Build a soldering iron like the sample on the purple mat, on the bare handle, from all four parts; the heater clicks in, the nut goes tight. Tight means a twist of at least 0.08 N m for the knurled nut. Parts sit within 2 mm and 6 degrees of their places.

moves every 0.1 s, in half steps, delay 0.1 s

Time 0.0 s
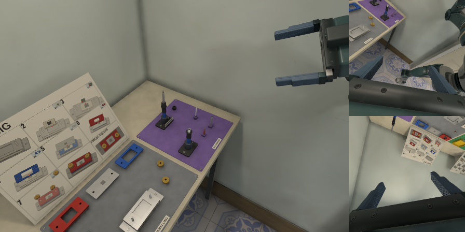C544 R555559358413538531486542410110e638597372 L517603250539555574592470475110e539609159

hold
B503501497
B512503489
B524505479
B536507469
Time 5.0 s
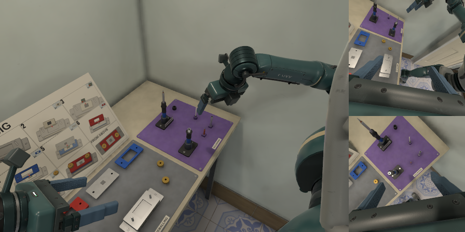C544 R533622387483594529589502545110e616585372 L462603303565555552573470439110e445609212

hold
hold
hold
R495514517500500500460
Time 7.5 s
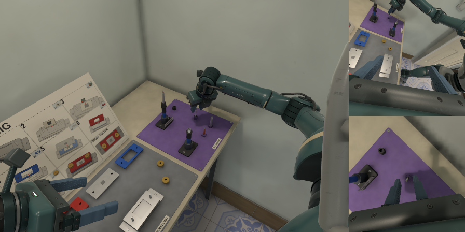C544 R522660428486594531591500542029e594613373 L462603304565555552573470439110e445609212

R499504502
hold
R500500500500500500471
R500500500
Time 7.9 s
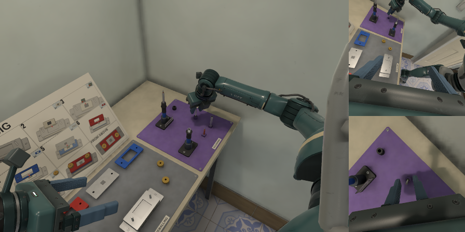C544 R522662429486594531591500542029e594614372 L462603303565555552573470439110e445609212

hold
R500502500
hold
hold
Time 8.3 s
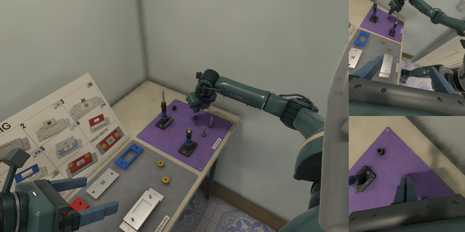C544 R521662429486594531591500542002e594614372 L462603303565555552573470439110e445609212

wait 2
R500494500
R500486500
R500474500
R499468498e500494500
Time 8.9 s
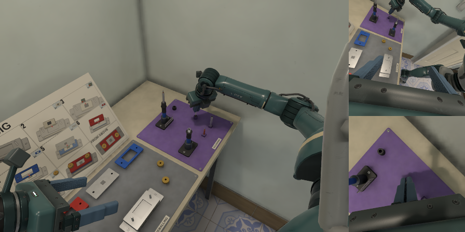C544 R522660429486594531591500542002e594613373 L462603303565555552573470439110e445609212

R496460486e502494501
R493456467
R488450447500498500500
R484448429
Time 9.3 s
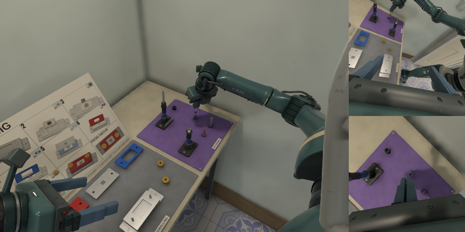C544 R520651424486594531591500542002e594611373 L462603304565555552573470439110e445609212

R483452419500498500500
R482452416
R480454416498498499500e487506501
R480458416e479508502
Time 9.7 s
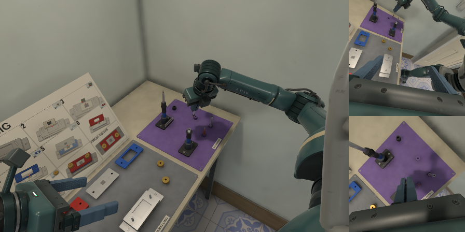C544 R517640406485594531590500544002e596609374 L462603303565555552573470439110e445609212

R481466420500498500500e479492507
R484474429e487480511
R488486447e491480510
R491496464e491492504
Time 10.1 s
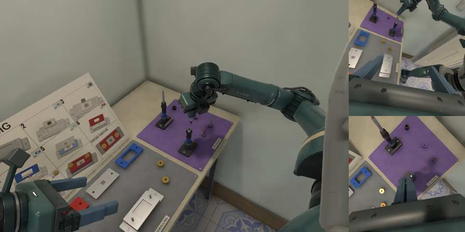C544 R513633390485594532589499545002e593608375 L462603303565555552573470439110e445609212

R495500482
R498502493498500499500
R501502498
hold
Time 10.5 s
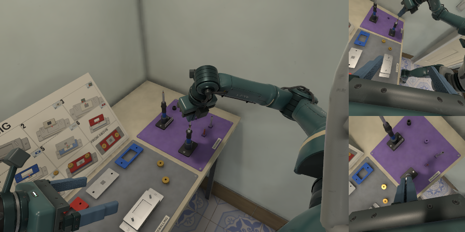C544 R512633386485594530589500545002e591607376 L462603303565555552573470439110e445609212

hold
R498504499
R496510499
R499512498
R500508500
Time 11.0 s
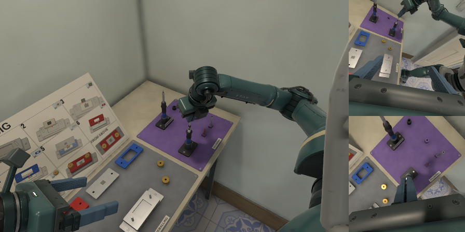C544 R512635386485594530589500545002e591607375 L462603303565555552573470439110e445609212

R499504504
R496502505
R498502501
R500504500
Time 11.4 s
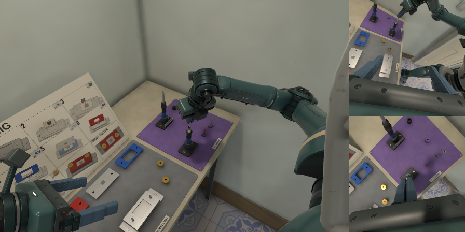C544 R512635386485594530589500545002e591607375 L462603303565555552573470439110e445609212

R500508500
R500508500
R500504500
hold
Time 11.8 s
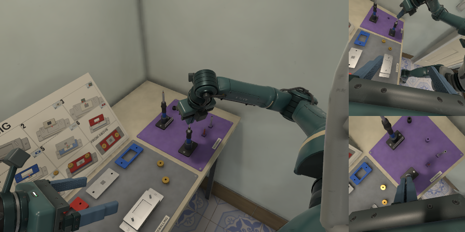C544 R512636386485594530589500545002e592608375 L462603303565555552573470439110e445609212

hold
hold
R500504500
R500508500
R500512500
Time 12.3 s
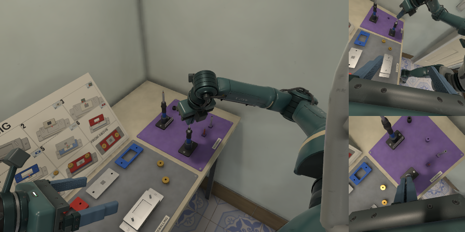C544 R512637386485594530589500545002e592608375 L462603303565555552573470439110e445609212

R499512502
R499516502
R499522502
R499526502
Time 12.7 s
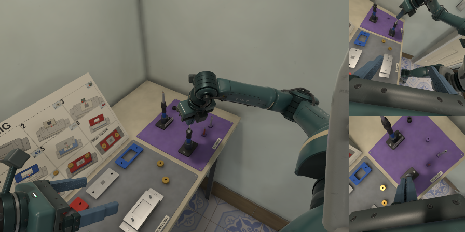C544 R512637386485594531589500545002e592608375 L463603303565555552573470439110e445609212

R499528504
hold
hold
R499522502
R499518502
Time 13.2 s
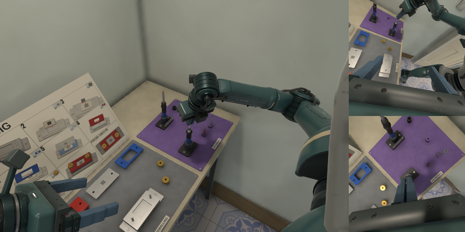C544 R512638386484594531589500545002e592608375 L463603303565555552573470439110e445609212

R499512502
R499506502
R500500500
R500496500
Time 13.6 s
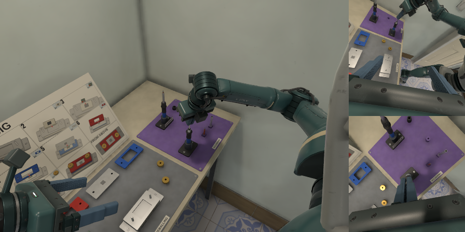C544 R512638386485594530589500545002e592608375 L462603303565555552573470439110e445609212

hold
R500494500
hold
hold
R500494500502500501526
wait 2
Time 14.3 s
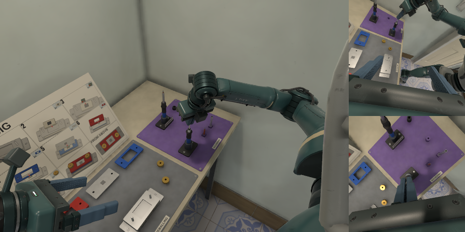C544 R512637386485594530589500545004e592608375 L462603304565555552573470439110e445609212

hold
hold
hold
R504498493
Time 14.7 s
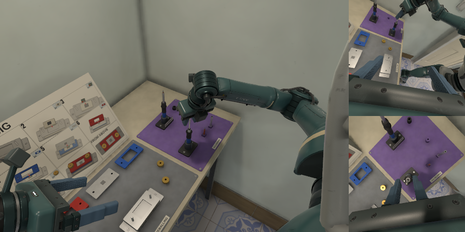C544 R512637386485594531589500545028e592607375 L462603304565555552573470439110e445609212

R511488484
R519482478
R527486478
R532496490
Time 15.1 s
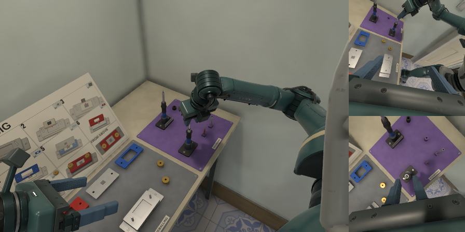C544 R514634383485594531589500545028e594606375 L462603303565555552573470439110e445609212

R535510508498500499500
R539526525496500499500
R538542542496500499500
R537552552
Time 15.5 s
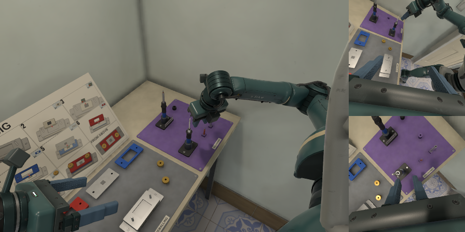C544 R522636384485594530589500545028e603600375 L462603303565555552573470439110e445609212

R534558555499500498500
R527560551499500498500
R519560545498500499500
R512554532
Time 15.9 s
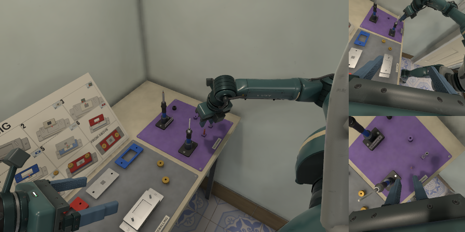C544 R529649396487595528590499545028e611594373 L462603303565555552573470439110e445609212

R505540520
R501526511
R499512504
hold
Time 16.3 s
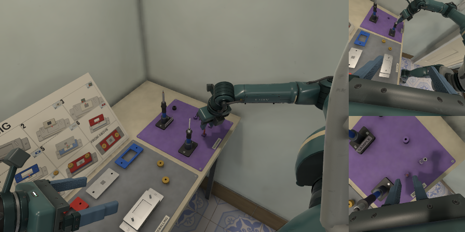C544 R530658401486595527590500545028e611596372 L462603303565555552573470439110e445609212

R500500500
hold
hold
R497512503
R496526507
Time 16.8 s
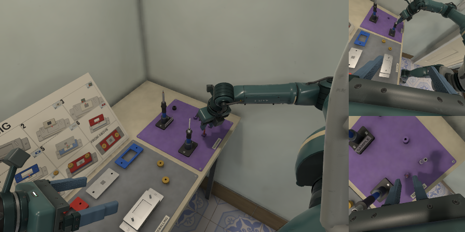C544 R530659401486595528590500545028e611596372 L462603303565555552573470439110e445609212

R496534507
R496532507
R496528507e493526496
R498522506
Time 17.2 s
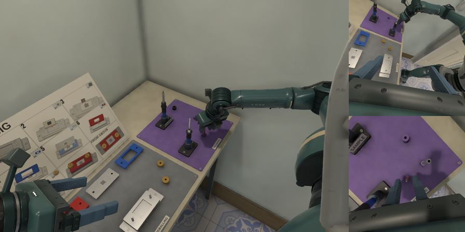C544 R529665402486595528590500544028e610600372 L462603303565555552573470439110e445609212

hold
R499502502
hold
R500500500500500500472
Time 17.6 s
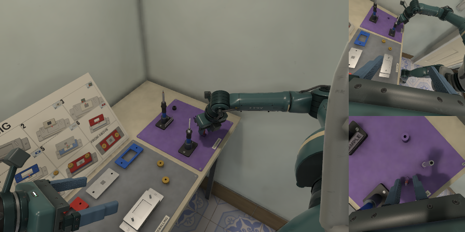C544 R529668403486595528590500544028e609603372 L462603303565555552573470439110e445609212

R500500500
hold
hold
hold
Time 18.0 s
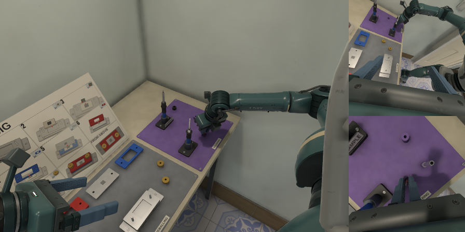C544 R529668403486595528590500545006e609603372 L462603303565555552573470439110e445609212

hold
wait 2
R500494500
R500486500
R498476499
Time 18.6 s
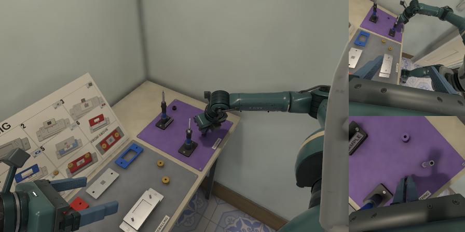C544 R529668403486595528590500545005e609603372 L462603304565555552573470439110e445609212

R498466499
R495456495
R489446489
R481436480
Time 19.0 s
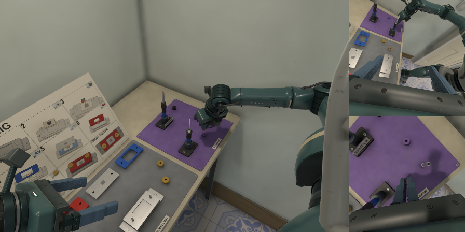C544 R528660403486595528590500545005e609600372 L462603304565555552573470439110e445609212

R474426474
R469422469
R469424469
R467426468
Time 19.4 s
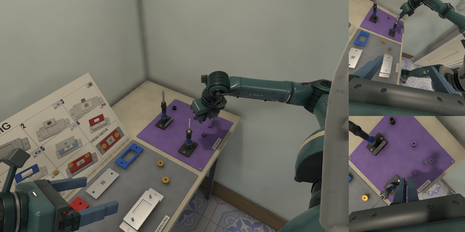C544 R523645398486595528589500545005e605600374 L462603303565555552573470439110e445609212

R465432468
R465444468
R469460469e454498510
R476478475e469492508
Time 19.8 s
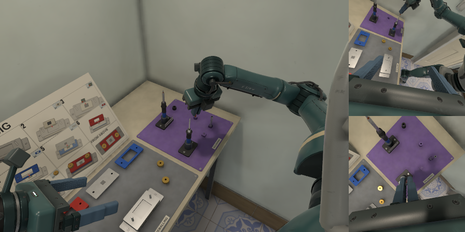C544 R516630391486595528589500545005e594603376 L462603303565555552573470439110e445609212

R482492483e482492505
R490500491e493492504
R495500496e499490504
hold
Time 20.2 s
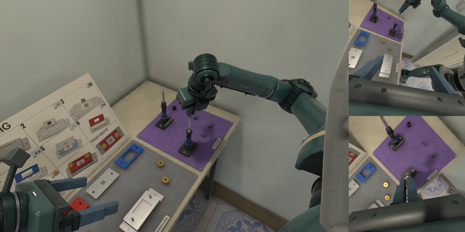C544 R512627387487595528589499545005e590601378 L462603303565555552573470439110e445609212

hold
hold
R500506500
R501510498
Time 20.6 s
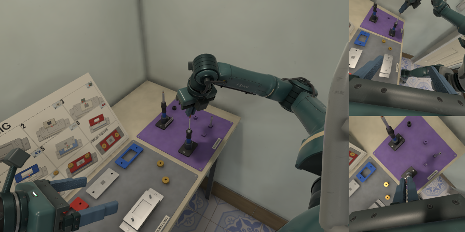C544 R512627386486595528589500545005e590601378 L462603303565555552573470439110e445609212

R501510498
R500506500
R500506500
R500506500
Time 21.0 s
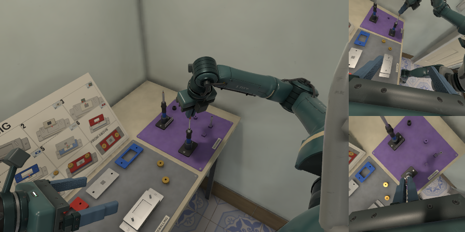C544 R512629386486595528589500545005e590601378 L462603303565555552573470439110e445609212

R500506500
R500506500
hold
R500502500
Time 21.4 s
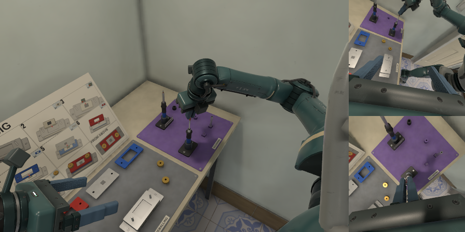C544 R512630386486595528589500545005e591601378 L462603303565555552573470439110e445609212

hold
hold
R500506500
R500512500
R500516500
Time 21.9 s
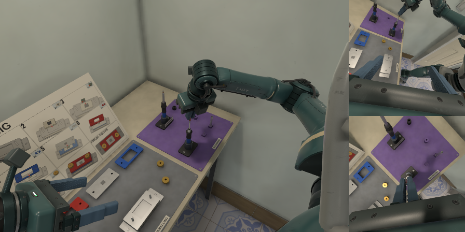C544 R512631386487595528589500545005e591601378 L462603303565555552573470439110e445609212

R500516500
R500516500
R500514500498500499524
hold
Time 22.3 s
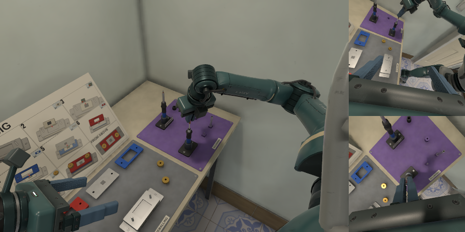C544 R512634386487595528589500545005e592602377 L462603303565555552573470439110e445609212

R500502500
hold
hold
hold
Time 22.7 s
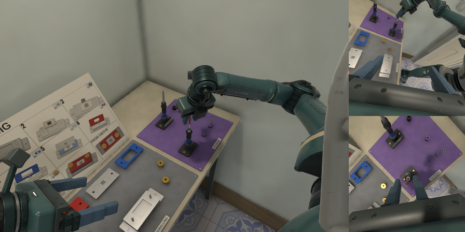C544 R512635386487595527589500545029e592602377 L462603303565555552573470439110e445609212

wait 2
R504482495
R508462492
R516452494
R525456501
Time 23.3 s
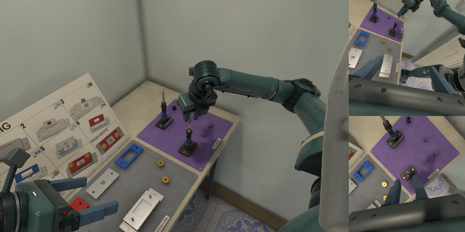C544 R513630385487595527589500545029e592601377 L462603303565555552573470439110e445609212

R534472514502502501500
R541492526502504501500
R550516543500504500500
R555536557500504500500
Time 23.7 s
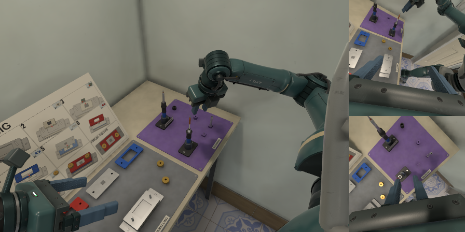C544 R521625389487595528590500543029e599596377 L462603303566555552573470439110e445609212

R555548563500504500500
R555554563502506501500
R549560561502506501500
R540566557502504501500
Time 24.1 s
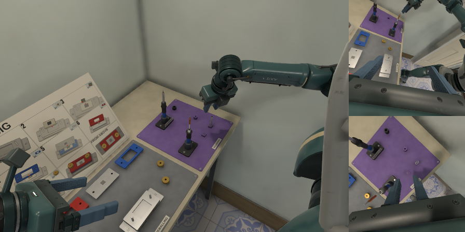C544 R533637403488595529592500540029e613586373 L462603303565555552573470439110e445609212

R526570549
R516570540
R507558527
R500540516
